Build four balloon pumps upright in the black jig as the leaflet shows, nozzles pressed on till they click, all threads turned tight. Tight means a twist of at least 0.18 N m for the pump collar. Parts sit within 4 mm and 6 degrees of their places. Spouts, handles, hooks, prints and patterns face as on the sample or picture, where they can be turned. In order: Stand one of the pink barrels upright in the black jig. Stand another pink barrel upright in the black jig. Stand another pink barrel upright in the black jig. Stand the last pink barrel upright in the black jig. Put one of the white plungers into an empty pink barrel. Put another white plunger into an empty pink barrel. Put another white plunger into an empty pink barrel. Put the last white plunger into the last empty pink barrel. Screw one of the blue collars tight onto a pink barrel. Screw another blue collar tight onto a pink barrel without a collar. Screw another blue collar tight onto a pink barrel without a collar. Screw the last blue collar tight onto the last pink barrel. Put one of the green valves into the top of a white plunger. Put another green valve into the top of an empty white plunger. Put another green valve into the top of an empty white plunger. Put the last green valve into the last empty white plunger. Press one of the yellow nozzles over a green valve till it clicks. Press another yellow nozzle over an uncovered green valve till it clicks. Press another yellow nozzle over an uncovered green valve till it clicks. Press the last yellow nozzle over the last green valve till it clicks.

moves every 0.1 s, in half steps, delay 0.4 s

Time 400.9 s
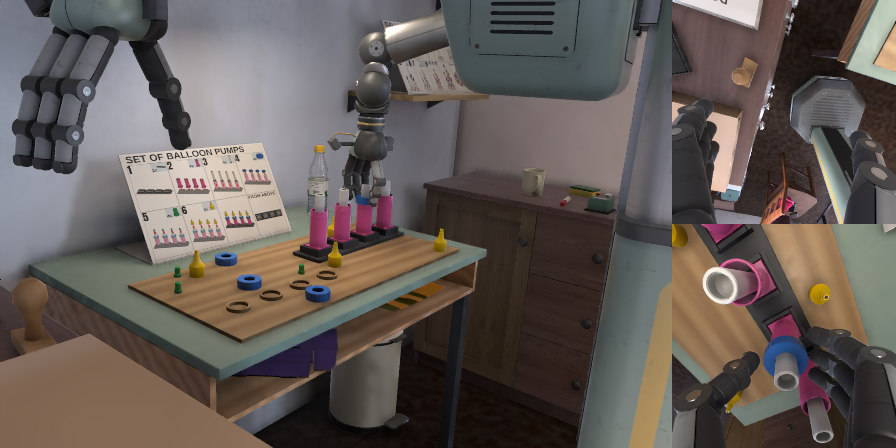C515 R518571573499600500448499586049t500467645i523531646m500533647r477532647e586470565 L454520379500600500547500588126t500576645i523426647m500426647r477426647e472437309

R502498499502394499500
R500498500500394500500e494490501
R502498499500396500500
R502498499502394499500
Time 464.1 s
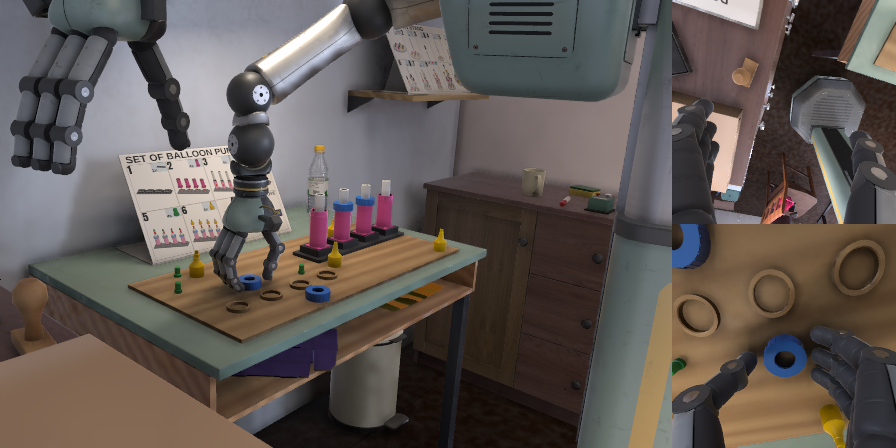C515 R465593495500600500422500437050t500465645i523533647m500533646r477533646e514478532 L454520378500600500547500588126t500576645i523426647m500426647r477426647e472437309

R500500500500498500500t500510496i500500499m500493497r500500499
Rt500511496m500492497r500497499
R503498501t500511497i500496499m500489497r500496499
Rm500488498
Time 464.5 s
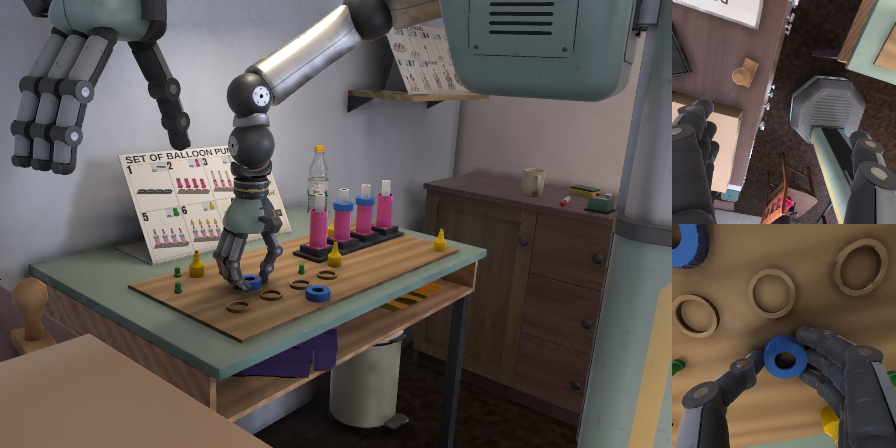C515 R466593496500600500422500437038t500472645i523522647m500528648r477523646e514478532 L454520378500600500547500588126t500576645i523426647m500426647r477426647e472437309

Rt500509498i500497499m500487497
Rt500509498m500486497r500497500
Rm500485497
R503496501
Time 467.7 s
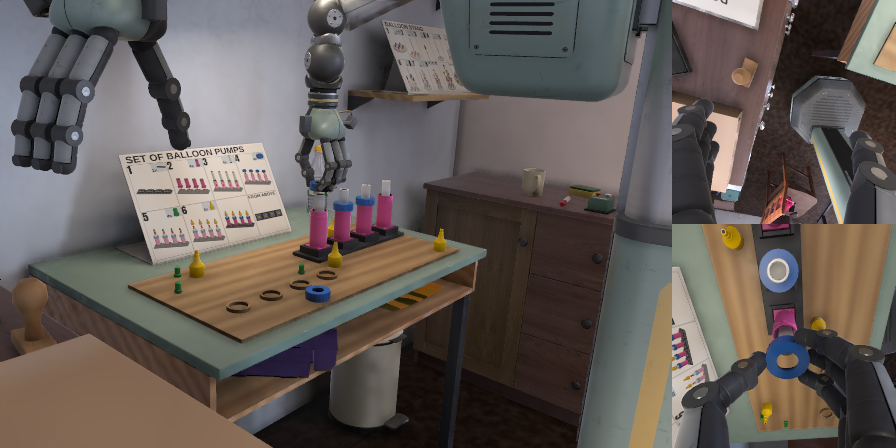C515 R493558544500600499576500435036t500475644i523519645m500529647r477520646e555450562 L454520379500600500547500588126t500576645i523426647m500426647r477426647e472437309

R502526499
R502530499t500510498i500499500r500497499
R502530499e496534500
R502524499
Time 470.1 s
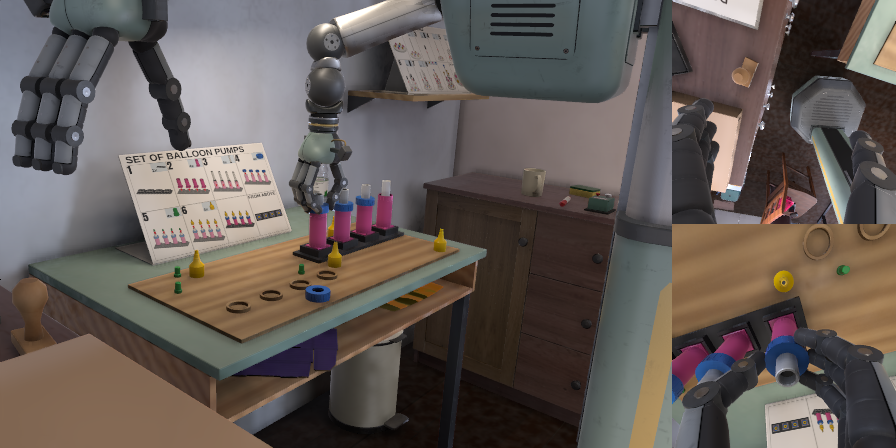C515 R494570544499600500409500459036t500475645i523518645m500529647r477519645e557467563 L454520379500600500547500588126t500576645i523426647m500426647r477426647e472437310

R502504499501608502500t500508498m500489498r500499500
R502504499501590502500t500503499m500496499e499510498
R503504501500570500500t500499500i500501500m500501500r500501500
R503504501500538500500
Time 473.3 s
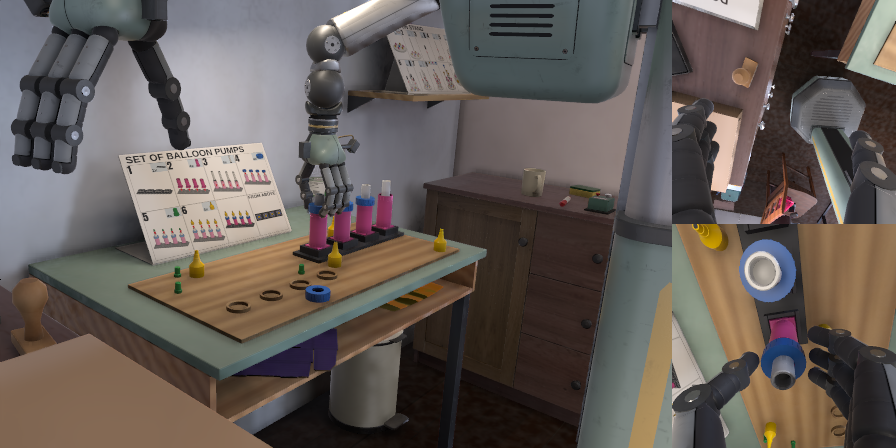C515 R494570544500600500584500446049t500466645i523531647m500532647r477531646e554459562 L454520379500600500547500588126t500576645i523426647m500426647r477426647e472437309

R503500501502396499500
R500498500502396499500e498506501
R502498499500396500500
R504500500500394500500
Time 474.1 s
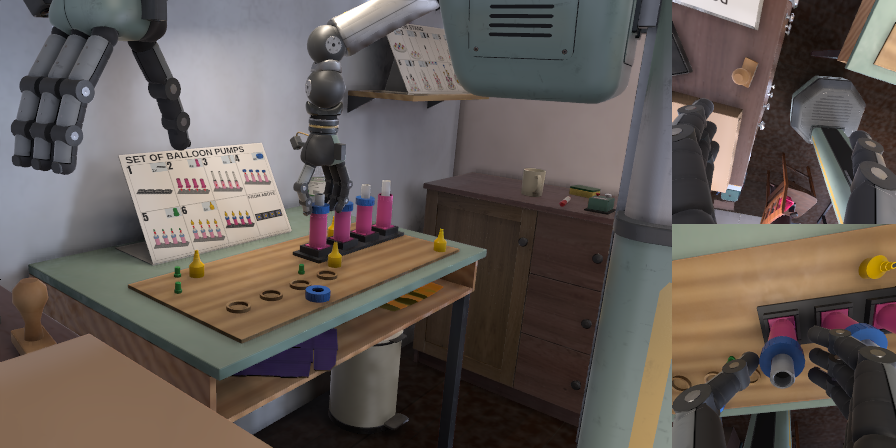C515 R494571544499600501553500585048t500466645i523531647m500532647r477531646e554458562 L454520379500600500547500588126t500576645i523426647m500426647r477426647e472437309

R502500499500482500500t500501500i500499500m500499500r500499500
Rt500506499i500497499m500496499r500497499
Rt500512497i500494499m500493499r500494499
Rt500518495i500491498m500490498r500491498
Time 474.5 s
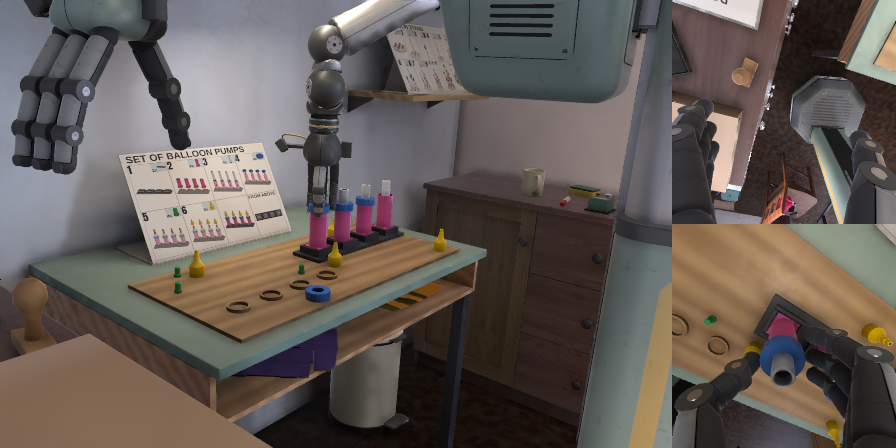C515 R494570544499600500503500600042t500469645i523528647m500529647r477529647e554458562 L454520379500600500547500588126t500576645i523426647m500426647r477426647e472437309

R502498499500520500500t500514496i500494499
R502498499500546500500t500511497i500496499
R502500499500572500500t500506499i500499500m500490498r500499500
R502500499500592500500t500503500i500500501m500491499r500502501
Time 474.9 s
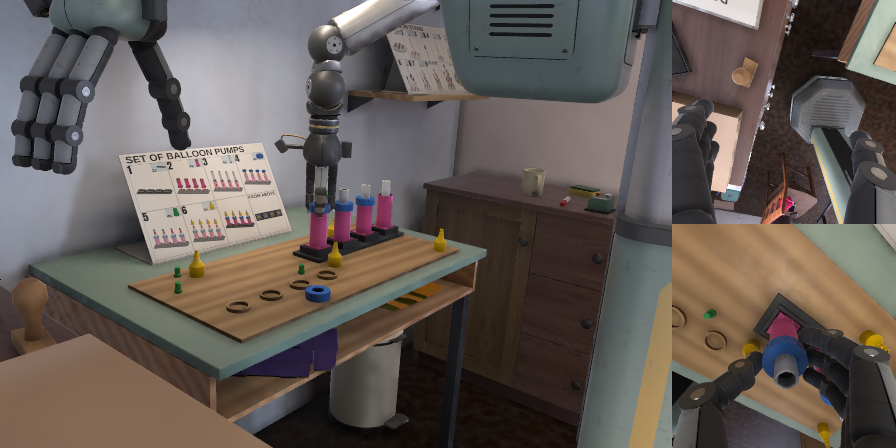C515 R494571544499600500498500600037t500473644i523523646m500528647r477524646e554458562 L454520379500600500547500588126t500576645i523426647m500426647r477426647e472437309

R504500498500600500500t500502500i500501501m500492499r500503501
R504500498500604500500t500501500i500502501m500493499
R502500499498606501500t500501500r500503501
R502500499498606501500t500501500i500502500m500494499e500512500
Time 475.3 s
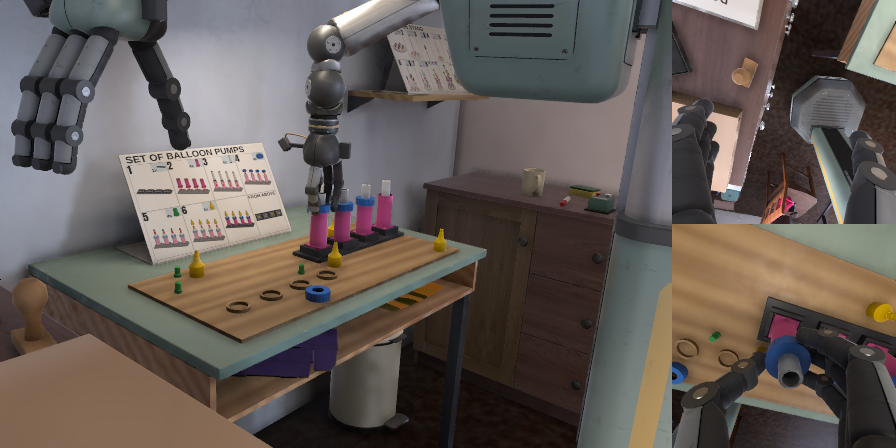C515 R494571543499600500539500592037t500475644i523520645m500530647r477520645e554459562 L454520379500600500547500588126t500576645i523426647m500426647r477426647e472437309

R502500499500604500500t500501500m500495499
R502500499500604500500
R503500501500604500500i500501500
R503500501500604500500t500501499m500496499r500501500
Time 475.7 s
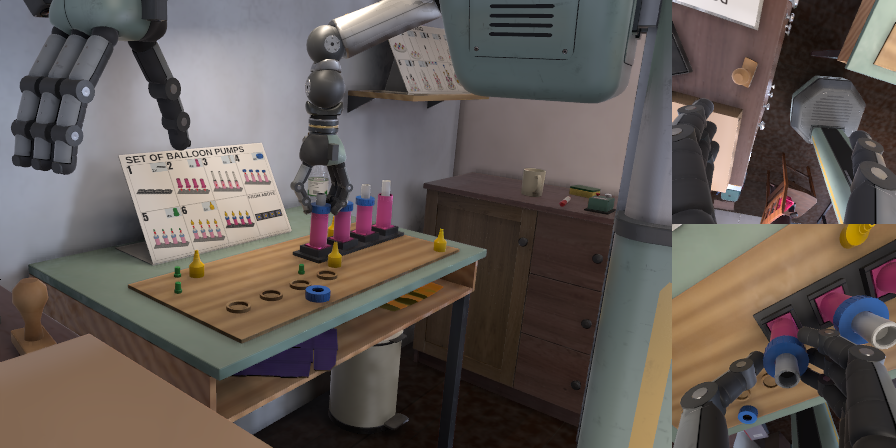C515 R494570543499600500593501537038t500473645i523522646m500528647r477523646e556463562 L454520379500600500547500588126t500576645i523426647m500426647r477426647e472437309

R504500498500604500500e504510500
R502500499498606501500
R502500499498604501500
R502500499500604500500t500505499i500499500m500495499r500499500
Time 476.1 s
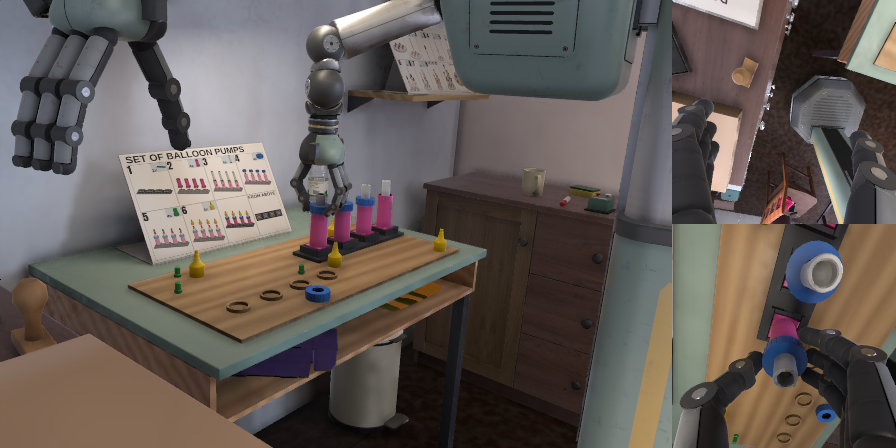C515 R494571543499600500592500461038t500472645i523523646m500528647r477523647e557466562 L454520379500600500547500588126t500576645i523426647m500426647r477426647e472437309

R502500499500604500500t500506499i500498500r500498499e497506499
R502498499500606500500t500507499m500494499
R502498499500606500500t500505499m500495499
R502500499498604501500t500504499i500501500
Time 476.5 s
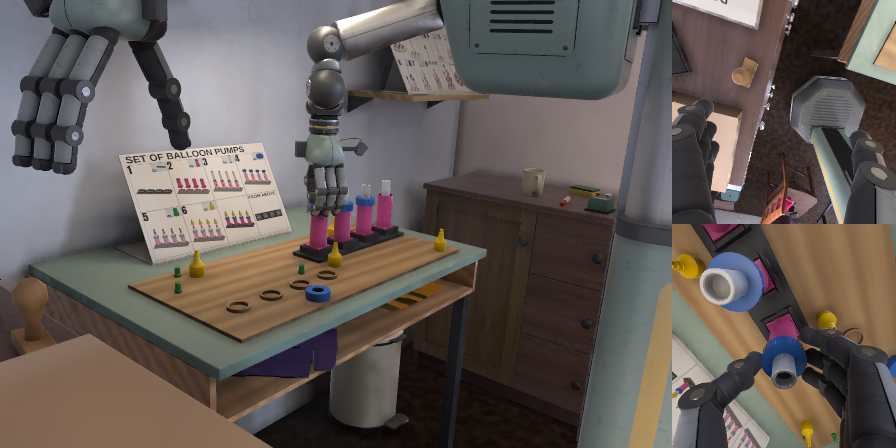C515 R494571543499600500536500407038t500471645i523523646m500527647r477524647e559469563 L454520379500600500547500588126t500576645i523426647m500426647r477426647e472437309

R502500499498604501500t500502500m500495499r500501501
R502500499500606500500m500496499
R502498499500604500500t500501500e499508498
R502500499500604500500i500501500r500501500
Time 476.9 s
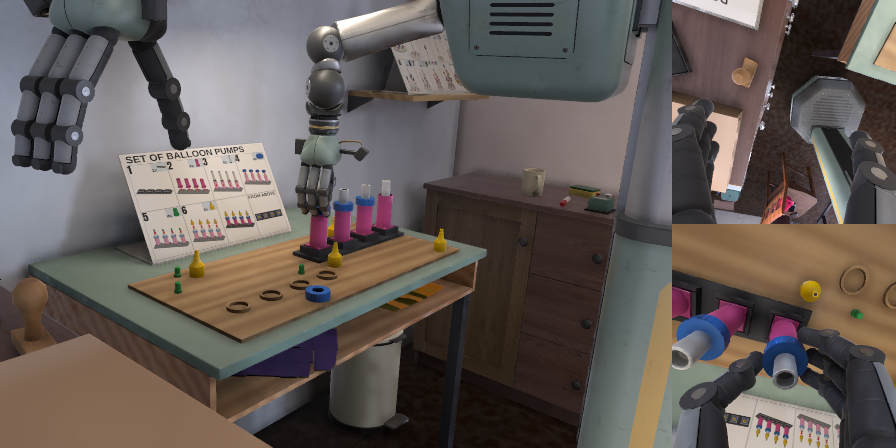C515 R494571543499600500450499413038t500473645i523522646m500528647r477522646e560472563 L454520379500600500547500588126t500576645i523426647m500426647r477426647e472437309

R502500499500604500500e497502499
R502498499498604501500e496494500
R502498499498604501500
R502500499500606500500m500497500
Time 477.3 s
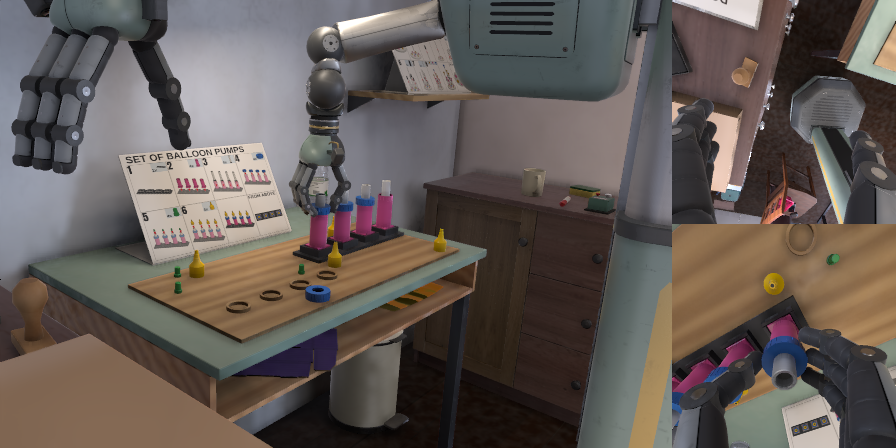C515 R494571543499600500403499476038t500472645i523523646m500528647r477524647e560475562 L454520379500600500547500588126t500576645i523426647m500426647r477426647e472437310

R502500499500592500500t500501500m500499500e497504499
R502500499500574500500t500499500m500500499
R502498499500546500500i500501500m500501500r500501500
R502498499500518500500t500499500
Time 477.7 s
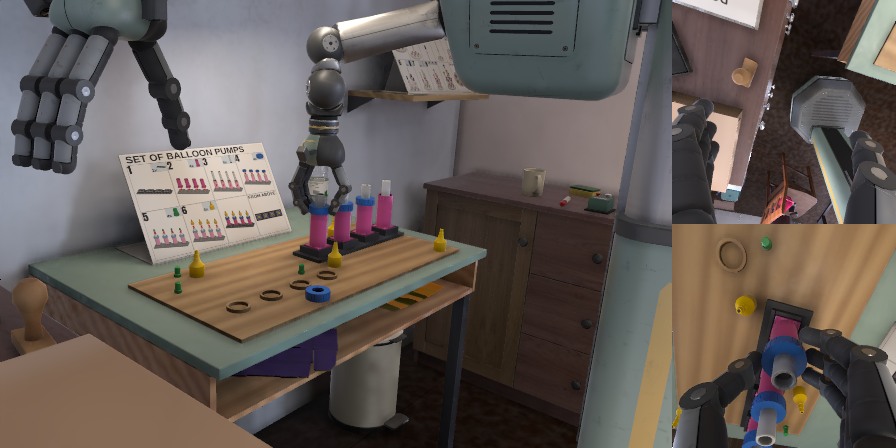C515 R494571543499600500410499543038t500472645i523524646m500528647r477524647e560474562 L454520379500600500547500588126t500576645i523426647m500426647r477426647e472437309

Rt500498500i500502500m500501500r500502500
Rt500497500i500503500m500502500r500503500
Rt500495500i500506500m500504500r500506500
Rt500496500i500506500r500506500
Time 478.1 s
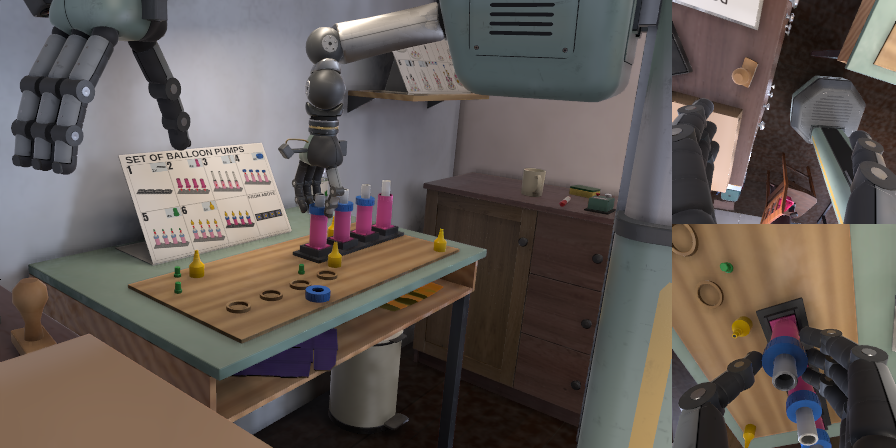C515 R494571543499600500439499579041t500471645i523524646m500529647r477525647e560475562 L454520379500600500547500588126t500576645i523426647m500426647r477426647e472437309

R502500499500488500500t500498500i500505500
R502500499500464500500m500501500
R501498502500438500500m500499500
R501498502500414500500
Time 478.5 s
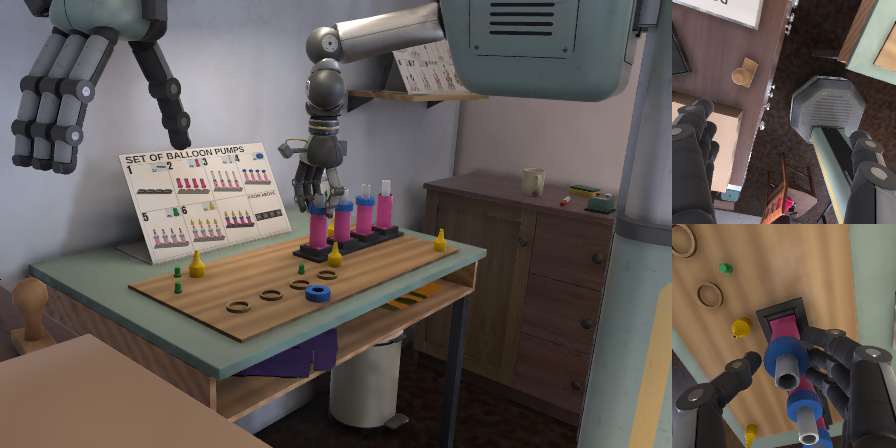C515 R494571543499600500439499579046t500468645i523528647m500532647r477529647e560476562 L454520379500600500547500588126t500576645i523426647m500426647r477426647e472437309

R503498501500400500500
R502498499500396500500e494486501
R503498501500396500500
R500498500500396500500
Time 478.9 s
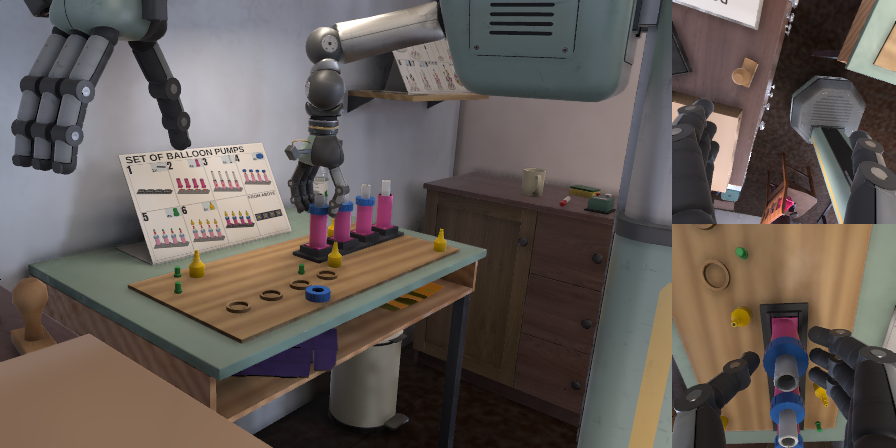C515 R494571544499600500416499554048t500467645i523532647m500533647r477532647e560475562 L454520379500600500547500588126t500576645i523426647m500426647r477426647e472437309

R502498499500394500500
R502500499500396500500e488486499
R503498501500398500500
R500498500502396499500
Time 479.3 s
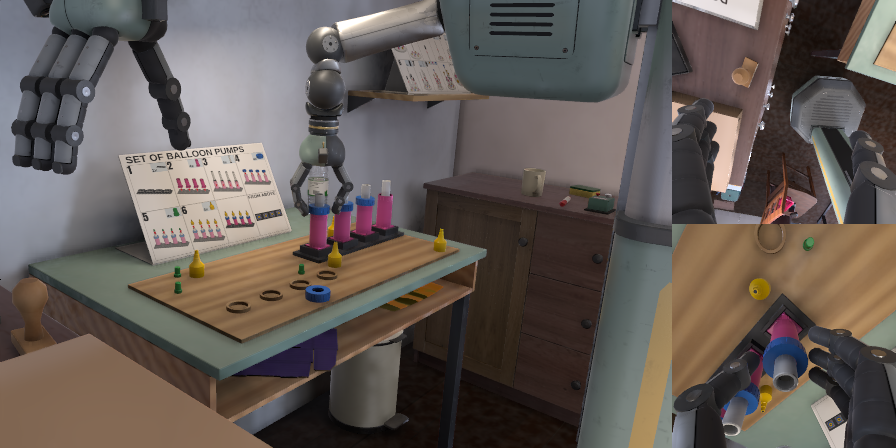C515 R494571544499600500405499468048t500467645i523532647m500532647r477532647e559472562 L454520379500600500547500588126t500576645i523426647m500426647r477426647e472437309

R502498499502396499500
R502498499500394500500
R502498499500396500500e493486499
R502498499500398500500
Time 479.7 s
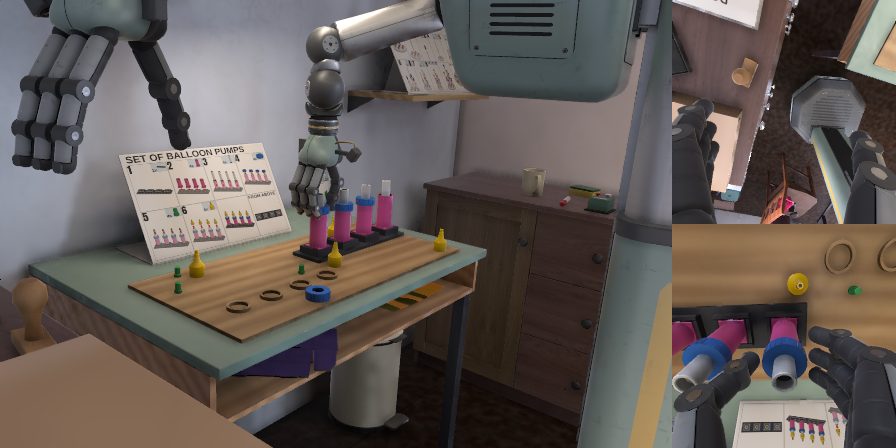C515 R494571544500600500455500411048t500467645i523532647m500532647r477532647e558469562 L454520379500600500547500588126t500576645i523426647m500426647r477426647e472437309

R502498499500396500500
R501500502500396500500e490484498
R503500501502396499500
R502498499502398499500
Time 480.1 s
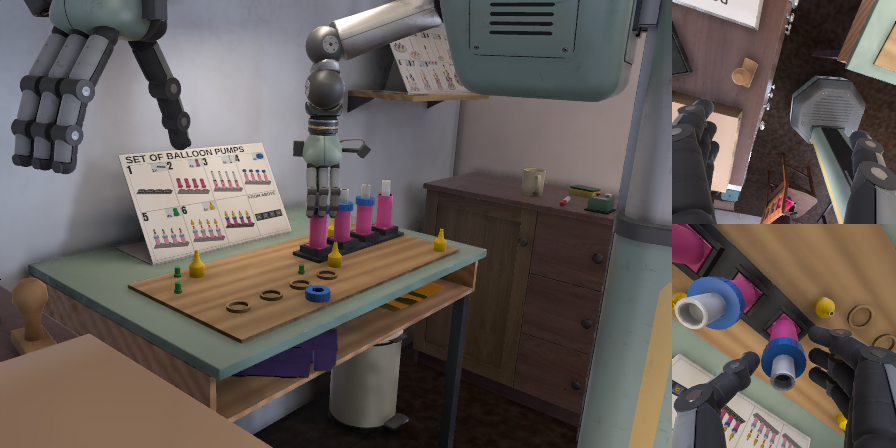C515 R494571544500600500523500403048t500467645i523532647m500532647r477532647e557468562 L454520379500600500547500588126t500576645i523426647m500426647r477426647e472437309

R502498499500396500500
R500498500500396500500
R503498501500394500500e488482499
R502498499500396500500
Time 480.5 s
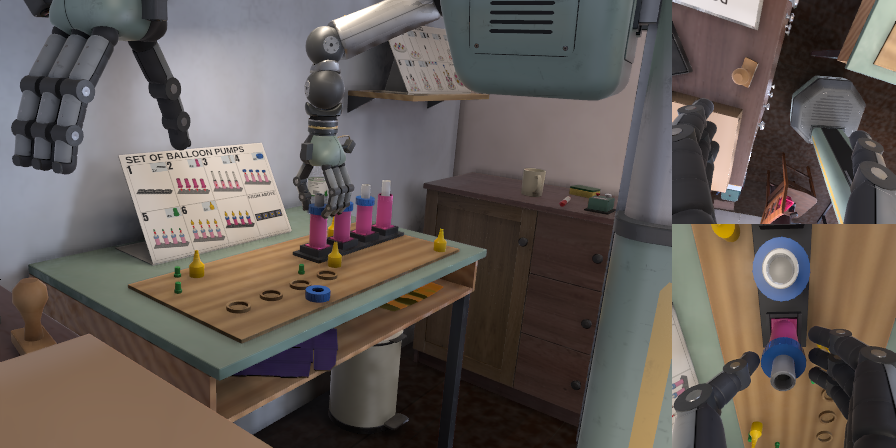C515 R494571544500600501586501448048t500467645i523532647m500532647r477532647e556464562 L454520379500600500547500588126t500576645i523426647m500426647r477426647e472437309

R502498499500396500500
R502498499500396500500
R503498501500396500500e497498499
R503498501502396499500
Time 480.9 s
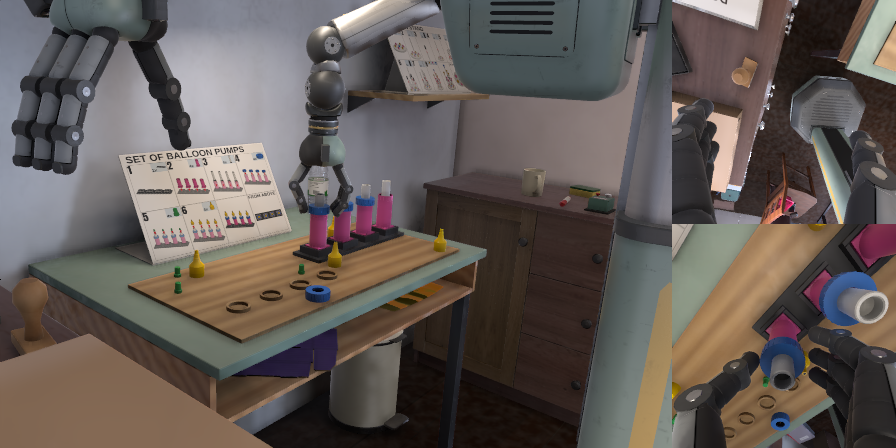C515 R494571544499600501597500525048t500467645i523532647m500532647r477532647e555461562 L454520379500600500547500588126t500576645i523426647m500426647r477426647e472437309

R503500501502404499500t500504500i500497500m500496500r500497500
R502498499500418500500t500506500i500495500m500495500r500495500
R502498499500444500500m500495500r500495500
R502498499500474500500t500502500i500499500m500499500r500499500
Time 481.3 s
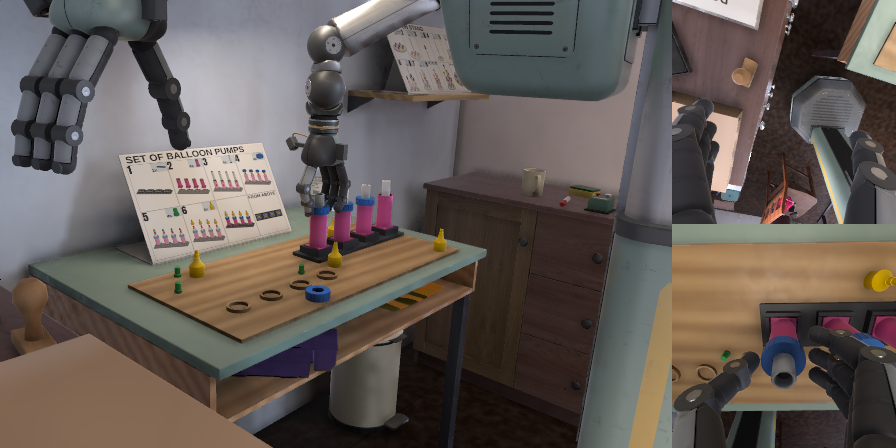C515 R494571544499600501551500586048t500467645i523532647m500532647r477532647e554459562 L454520379500600500547500588126t500576645i523426647m500426647r477426647e472437309

Rt500507498i500497499m500496499r500497499
Rt500513496i500494499m500493498r500494499
Rt500516495i500493498m500491498r500493498
Rt500512496i500495499r500495499
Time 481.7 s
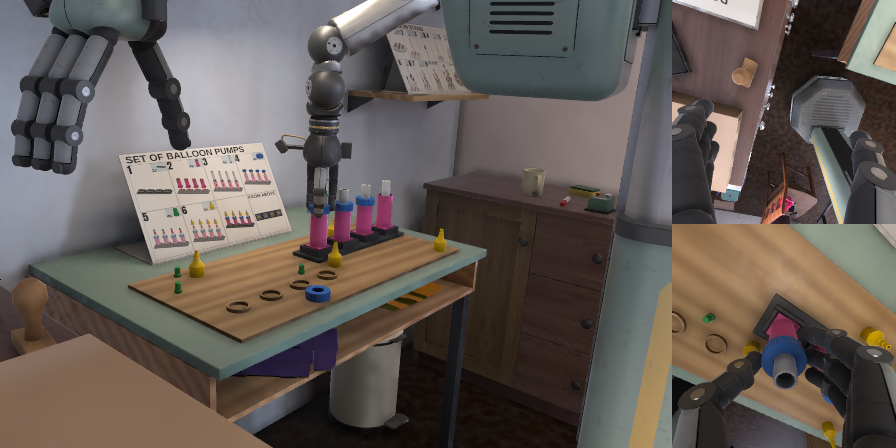C515 R494571544499600501501499600040t500471645i523528647m500528647r477528647e553457561 L454520379500600500547500588126t500576645i523426647m500426647r477426647e472437309

R502498499500510500500t500508498
R501498497500534500500t500504500i500500501m500490499r500500501
R501500497499562503500t500502500i500501501m500491499r500502501
R501500497499586503500t500501500i500502501m500492499r500503501
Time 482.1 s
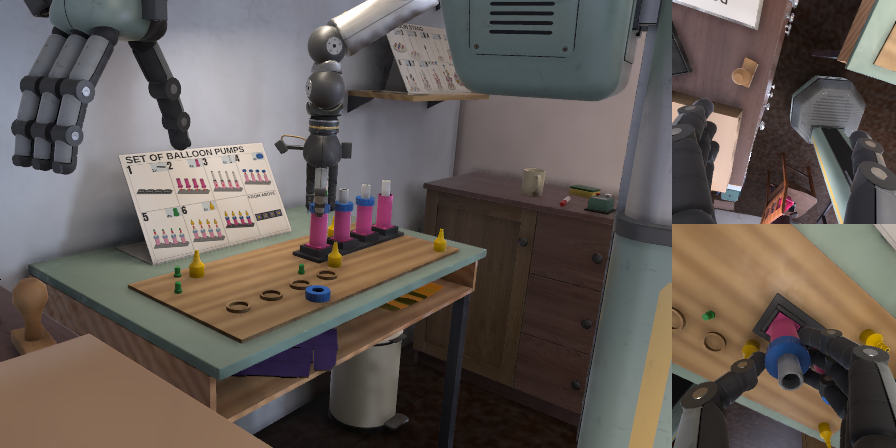C515 R494571544499600501500499600036t500476644i523522645m500530647r477522645e553457561 L454520379500600500547500588126t500576645i523426647m500426647r477426647e472437309

R502500499500598500500t500501500i500502501m500493499
R502500499500602500500t500501500i500503501m500494499e500514500
R502500499498604501500t500501500i500502500m500495499r500502500
R502498499499604503500t500501500i500502500
